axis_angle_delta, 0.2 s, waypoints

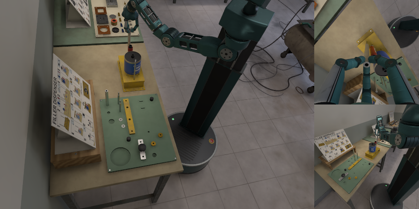R 35 -624 1056, 1 1 -100, 42 91 1, 11, tips 0 -13 151, 12 7 151, -13 7 151. Base. Camera 1084 73 1974, -56 -22 -80, -51 85 13

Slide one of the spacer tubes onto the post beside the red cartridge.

position: 0.0 0.0 -4.9; rotation: -0.98 -0.09 -0.19 0.1; gripper: 1.2; thumb: -0.1 2.1 -1.3; index: -2.7 -1.3 -1.9; middle: 2.8 -1.7 -2.2
